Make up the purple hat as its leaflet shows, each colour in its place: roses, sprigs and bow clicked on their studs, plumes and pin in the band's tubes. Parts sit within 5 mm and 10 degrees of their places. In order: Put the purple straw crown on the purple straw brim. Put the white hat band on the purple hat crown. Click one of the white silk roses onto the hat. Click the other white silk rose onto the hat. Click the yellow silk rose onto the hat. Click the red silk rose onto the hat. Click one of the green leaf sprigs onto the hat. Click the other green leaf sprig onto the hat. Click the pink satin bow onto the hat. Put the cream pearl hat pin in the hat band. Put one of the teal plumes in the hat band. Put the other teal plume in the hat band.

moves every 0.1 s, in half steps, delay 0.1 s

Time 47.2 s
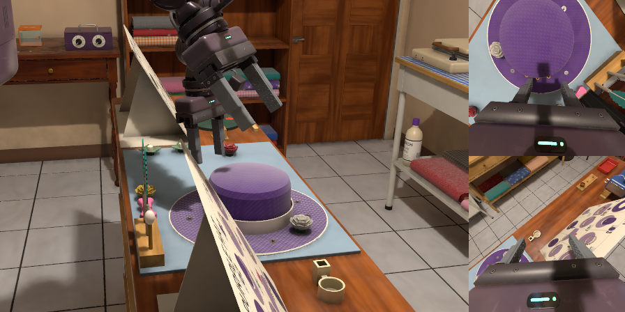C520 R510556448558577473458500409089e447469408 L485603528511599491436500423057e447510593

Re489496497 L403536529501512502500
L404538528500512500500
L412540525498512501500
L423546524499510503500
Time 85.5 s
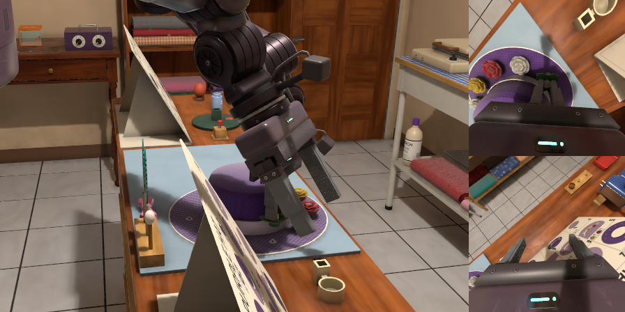C520 R527573408551582476458500409089e441493379 L519618492501600500447500415014e465520532

hold
hold
hold
L505516501
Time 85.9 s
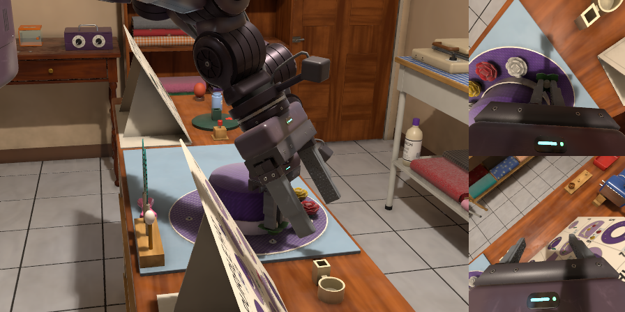C520 R527574408551582476458500409089e441493379 L519621492501600500447501415014e465522531

L504528500
L503528498
L504520500
L505518501
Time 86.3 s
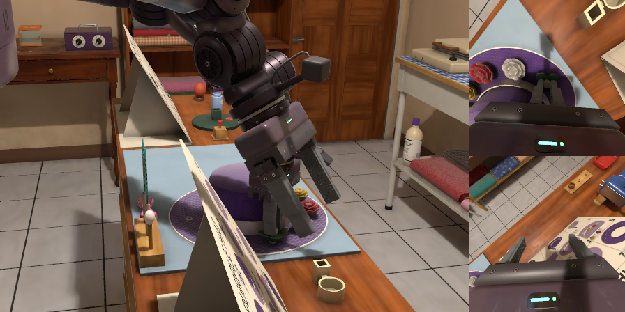C520 R527574408551582476458500409089e441493379 L519624492501600500447500415014e464524529

L505518501
L505522501
L505524501
hold
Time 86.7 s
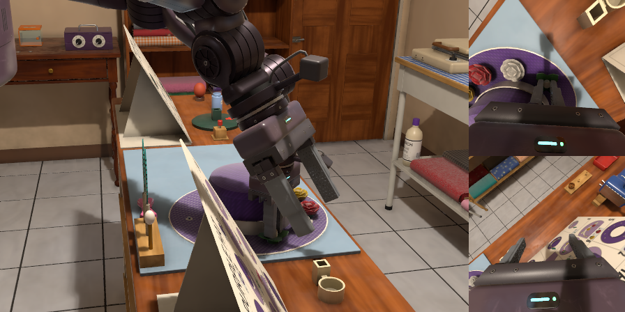C520 R526573408552582476458501409089e441493379 L519625491501600500447500415014e464525528

R507504503498500501500
L504514502
L504506502
L504500502
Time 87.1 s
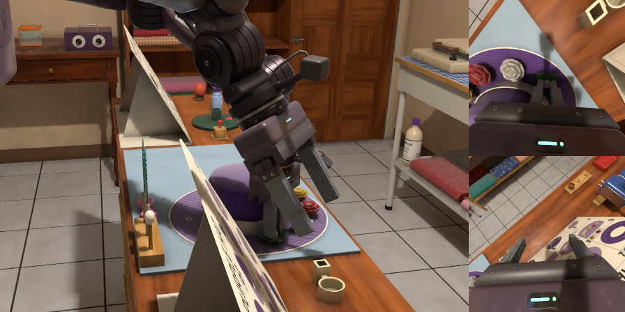C520 R527573408551582476458500409089e442493379 L519625491501600500447500415014e464525528

L504496502
hold
L504500500501502502500
L504502500
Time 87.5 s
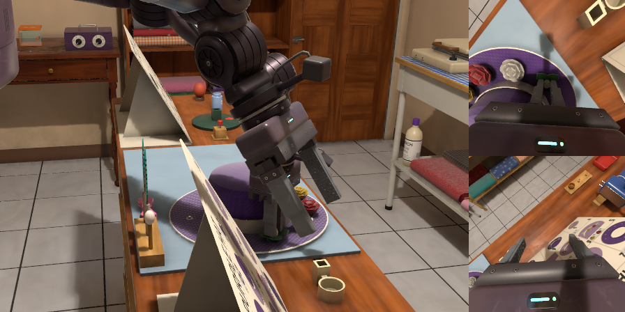C520 R527573408551582476458500409089e441493379 L519625492501600500447500415014e465524530

hold
hold
hold
hold
L507504503
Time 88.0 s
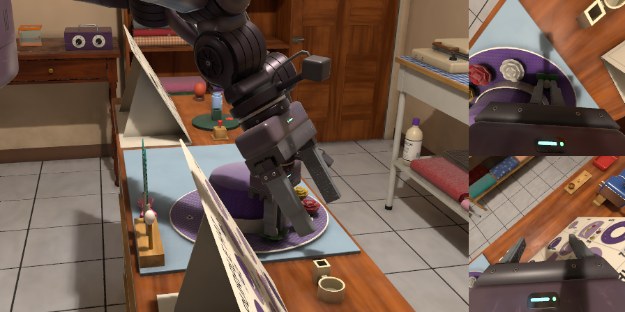C520 R527573408551582476457500409089e441493379 L519624492500600500447500415014e464524529

hold
hold
hold
L503508501
L503512501500500500510
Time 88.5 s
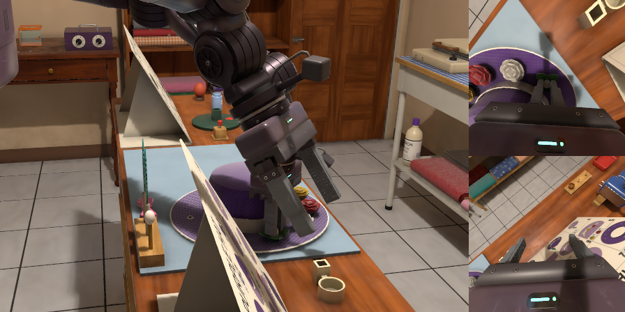C520 R527573408551582476458500409089e441493379 L519624492500600500447500415014e464525529

hold
L505508501
hold
hold
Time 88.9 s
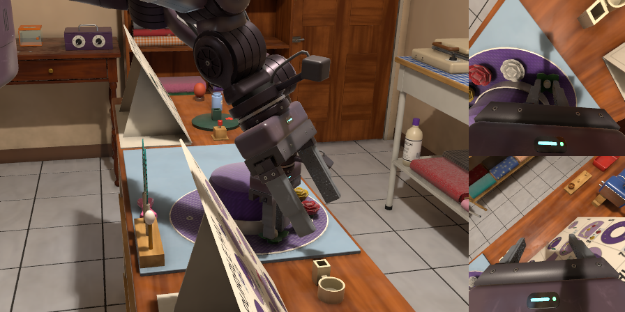C520 R527573408551582476457500409089e441493379 L519625492500600500447500415024e464525529

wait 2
R499504514498494501460 L504488500
R495504531498486504460 L507468500
R489504551496478505460 L516446504499500498500
R484504566494472509500 L527434509497498495500
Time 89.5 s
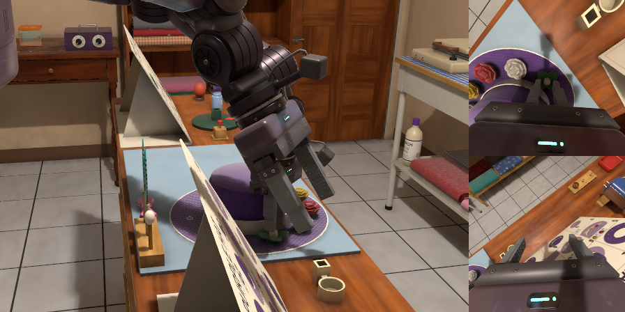C520 R526574412551583479464498407089e442493380 L520620492500600500447500415024e465523530

R482504574492468510460 L541430529494498490500
R480506578492466510461 L548438555492498486500
R478506579494466509500 L543456579491496485500
R477506577494466509500e508484521 L531476593490496483500
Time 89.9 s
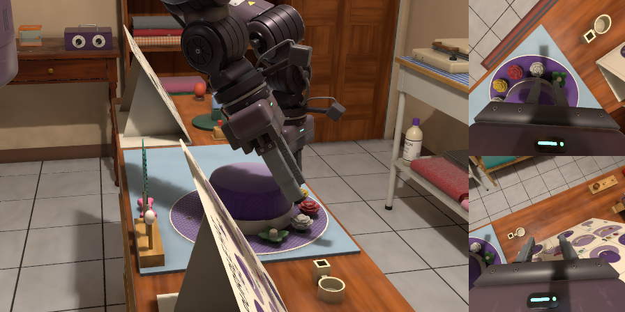C520 R521574426550585485485492401049e445491384 L527606498508600496448501415024e466512542

R473506575492466510500 L524488600489498481500
R470504574492466510500 L516498603489498481500
R469504573492466510500 L510502604489496481500
R469506573492466510500 L502504604490496483500
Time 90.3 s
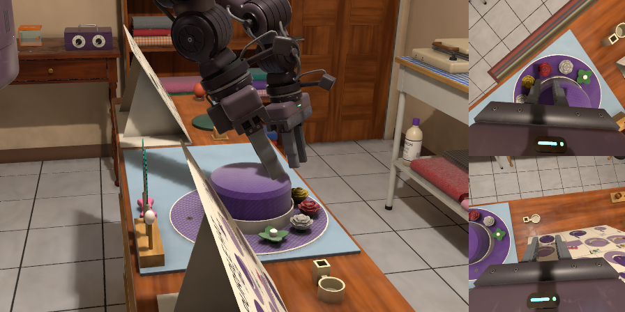C520 R514575445547588494516485402033e448488390 L532602523524596488450501413024e462509568

R467506572494466509500 L498502604490498483500
R464506571495466510500 L494502602490498483500e430496597
R463504570493466511500 L488502596490498483500e425496588
R462504568492466510500 L485502587491498485500
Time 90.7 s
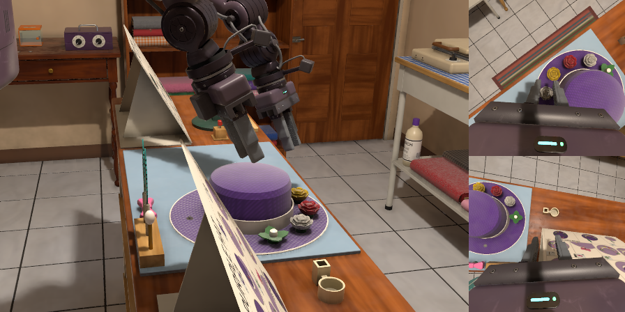C520 R506575461541591501542482411033e452487397 L531601545537591481452501412024e450509590

R460504569494466509500 L487504567493498488500
R459506567494466509500e509484541 L492506540496498493500
R461504566492466510500 L497504518
R460504564493466511500
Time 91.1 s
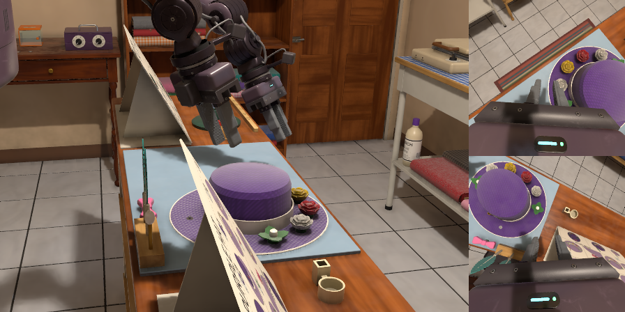C520 R498575475535594505562480424033e455484406 L528601557544587477454500411024e438510602

R460504564495466510500
R461504566494466509500 L504504500
R459504567492466510500
R458504565492466510500
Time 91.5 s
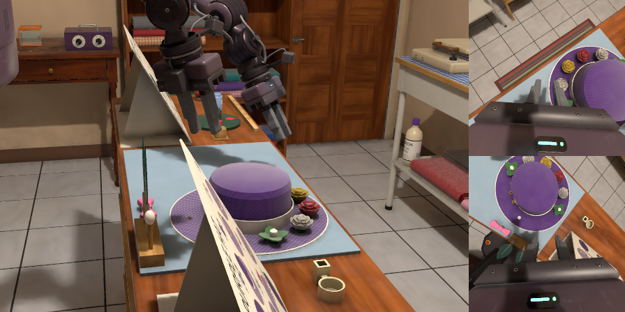C520 R487576491525596507583482447033e458483417 L528601558544587477454500411024e437510602

R458504565494466509500
R459506563494466509500
R459514560493466511500e495494561
R460522557493466511500
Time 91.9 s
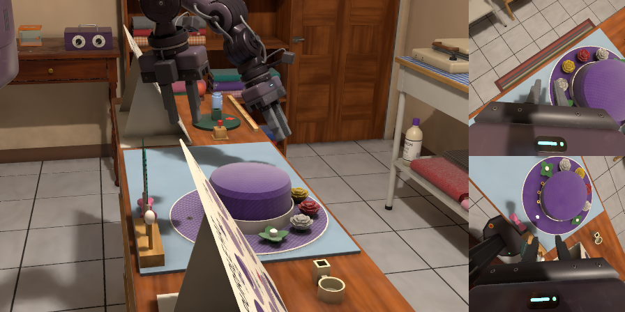C520 R477576506516598507595486472033e459482431 L528601558544587477454500411024e438510602

R459532551494466509500
R459544544494466509500
R459566532494466509500
R462584518494468509500
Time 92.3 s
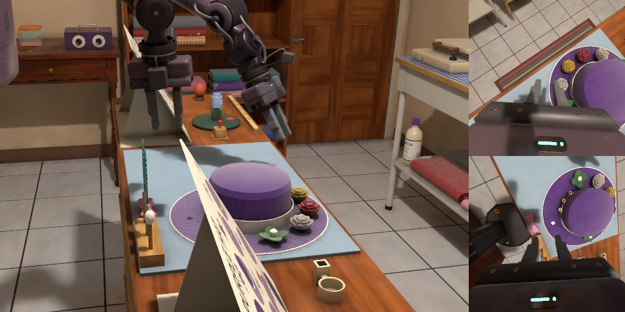C520 R468584517508600504600492499033e458485445 L528601558544587477454500411024e437511602

R466596506495474508500
R470600497497478507500
R475596494496480505500e510564520
R481588495498484504500e510574513
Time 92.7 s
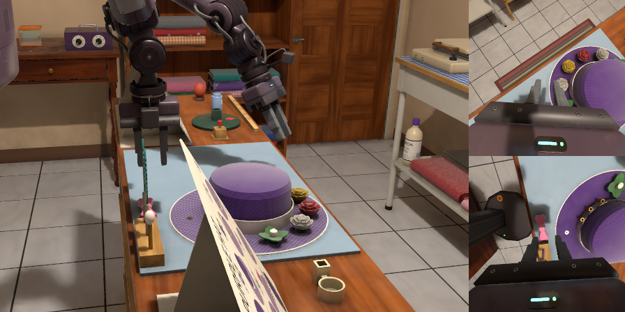C520 R460605518501600501598498519033e459495454 L528601558544587477454500411024e438511602

R488568496499490503500e508566502
R498546497e507546496
R502522499e502524499
R502508499500500500500
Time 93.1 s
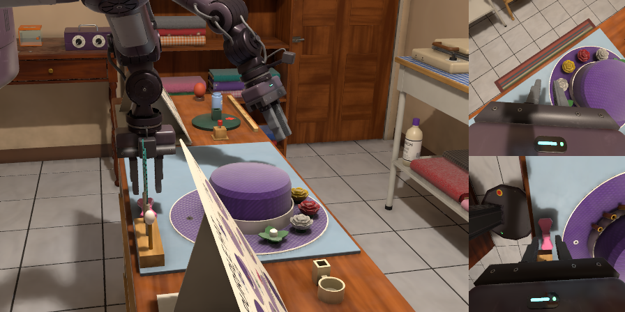C520 R457618518500600500597500525033e461510455 L528601558544587477454500411024e438510602

hold
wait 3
R501502497 L502502496
hold
hold
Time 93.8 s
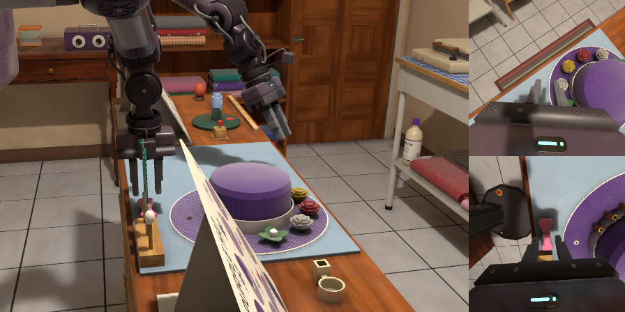C520 R457618518500600500597500525033e461511455 L528601558544587477454500411024e438511602

R503504498
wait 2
R502512496500502500500
R501524495500504500500
R501530495e502528496
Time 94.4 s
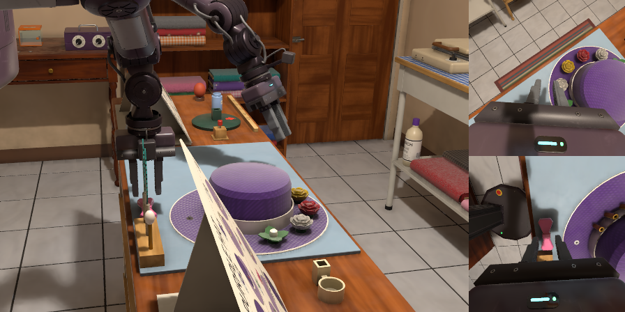C520 R457619517500600500597500525033e461511455 L528601558544587477454500411024e438511602

R502532496500502500500e502540492
R502528496
R503522498500500500476
R502514499
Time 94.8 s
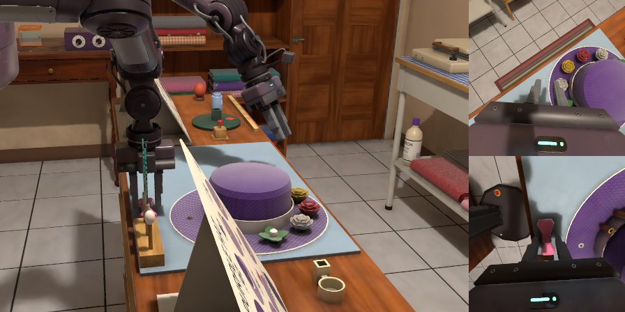C520 R457625516500600500597500523033e461518454 L528601558544587477454500411024e437511602

R500508500 L502504499
hold
hold
hold
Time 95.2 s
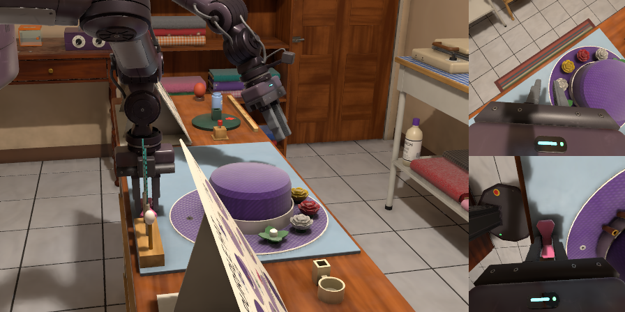C520 R457627517500600500597500523019e461519454 L528601558544587477454500411024e437511602

hold
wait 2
R503488498
R507474500
R529468508
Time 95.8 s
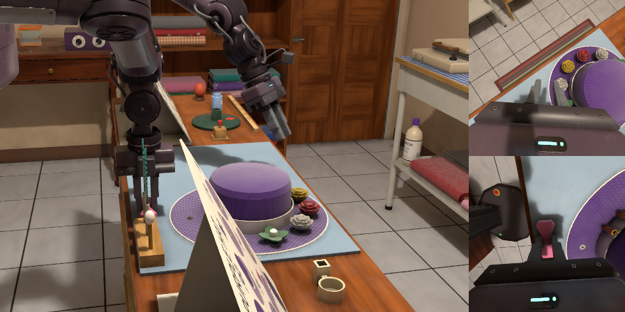C520 R457625517500600500597500523019e461518454 L528601558544587477454500411024e437511602

R555470513
R576478512
R584486507
R570496483
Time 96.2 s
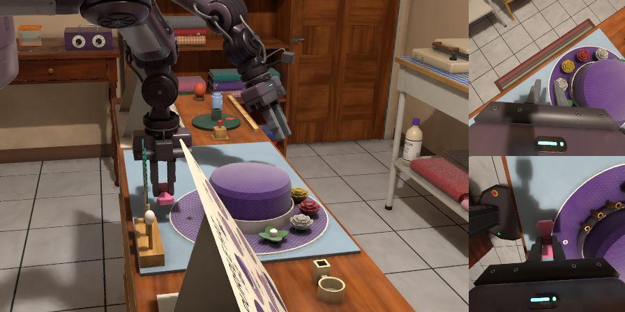C520 R468618519500600500597500523019e461514455 L528601558544587477454500411024e437511602

R549506461
R529518466
R511524484
R503518498
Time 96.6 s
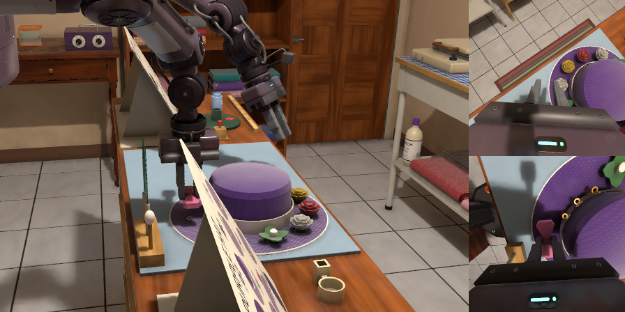C520 R479619513500600500597500523019e462514452 L528601558544587477454500411024e437511602

R503508501
hold
hold
R502512499
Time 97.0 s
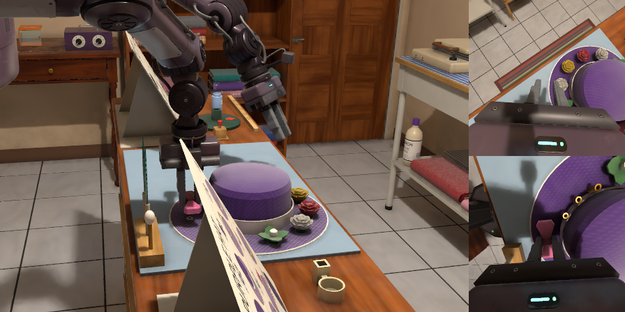C520 R479621513500600500597500523019e462515452 L528601558544587477454500411024e437511602

R502520499
R500522500
R502520499
R502516499
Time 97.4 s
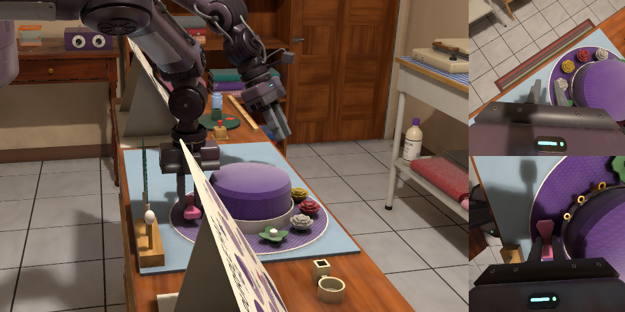C520 R479624513500600500597500523019e462517453 L528601558544587477454500411024e437511602

R502512499
R502514499
R502516499e501512497
R502520499e500518493
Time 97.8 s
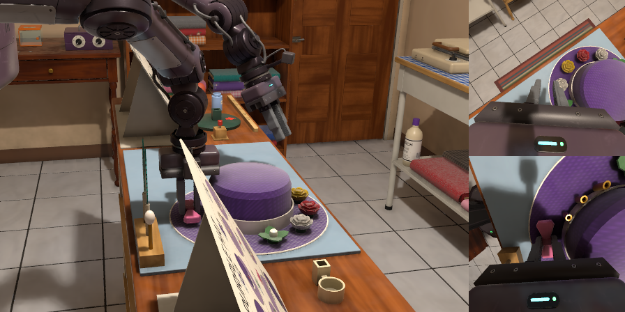C520 R479626513500600500597500523019e462518453 L528601558544587477454500411024e437511602

R502524499e500520493
hold
hold
R502514499
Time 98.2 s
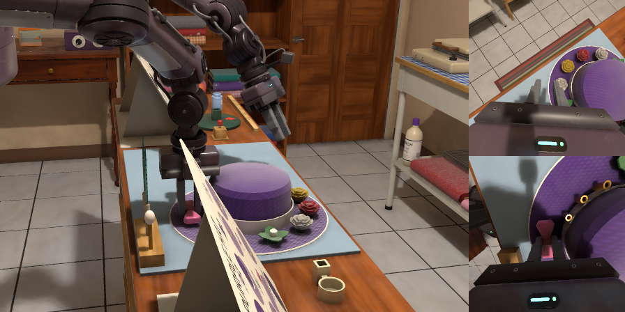C520 R479626513500600499597500523019e462520453 L528601558544587477454500411024e438511602

R502506499
R502500499
R502496499
hold
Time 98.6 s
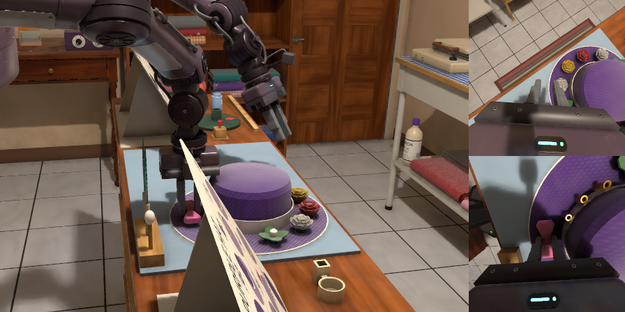C520 R479626513500600499597500523019e462520452 L528602558544587477454500411024e438511602

R503498501
R503500501
hold
hold
